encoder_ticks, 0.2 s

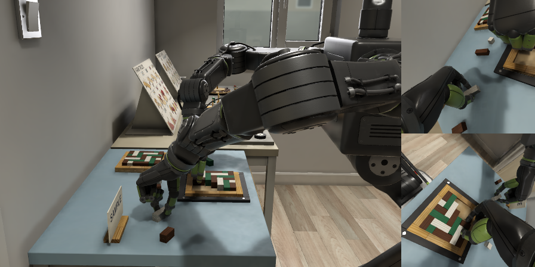R joints 91 21 -103 96 97 -60 -23, 418 -4 36, 2 -30 -95, -9 95 -31, 10, tips 15 29 124, 15 65 125, 6 43 74, -10 41 64, -21 39 59. L joints 99 51 -122 113 -129 38 -122, 483 175 21, 0 0 -100, -90 44 0, 3, tips 15 -34 124, 16 -60 125, 6 -44 71, -10 -40 63, -21 -39 56. Torso joints 321. Base. Camera 318 912 419, 10 -95 -28, -99 -11 1
3079,2286,881,3140,3152,1368,1785,10,15,29,124,15,65,125,6,43,74,-10,41,64,-21,39,59,3179,2633,657,3339,580,2484,656,3,15,-34,124,16,-60,125,6,-44,71,-10,-40,63,-21,-39,56,321,0,0,2048

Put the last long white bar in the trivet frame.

3079,2287,881,3142,3152,1367,1785,11,15,30,124,15,64,125,6,44,74,-10,41,65,-21,39,59,3179,2633,657,3339,581,2484,656,0,16,-46,120,18,-49,121,6,-44,68,-10,-40,60,-20,-40,55,321,0,0,2048
